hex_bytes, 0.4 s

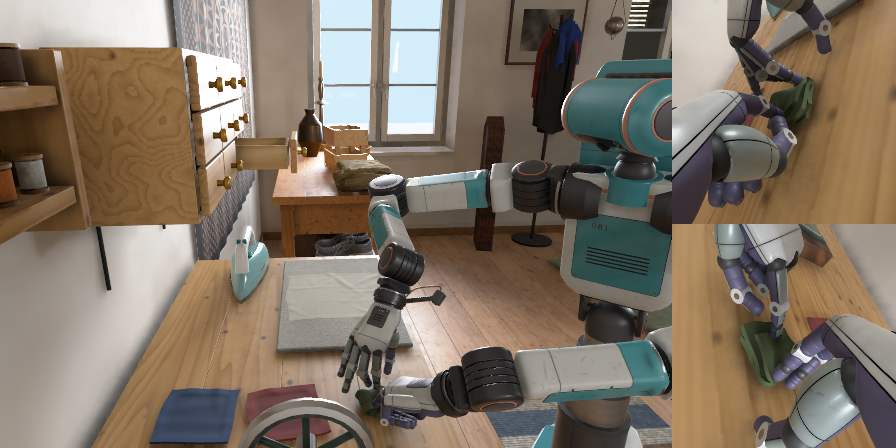R 81 547 735, -1 100 -1, -56 -1 -83, 37, tips 16 15 122, 21 66 123, 4 68 123, -14 120 112, -32 109 94. L 105 564 614, -21 98 5, 72 19 -66, 0, tips 33 -78 94, 29 -110 116, 5 -29 74, -8 -26 69, -19 -28 64. Camera 570, 0 31 95, 100 0 0

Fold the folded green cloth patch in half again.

7F88107158008008009A3800800800800800800800800800800800800800800800800800800800800800FFF800800800800800800800800800800800800800800800
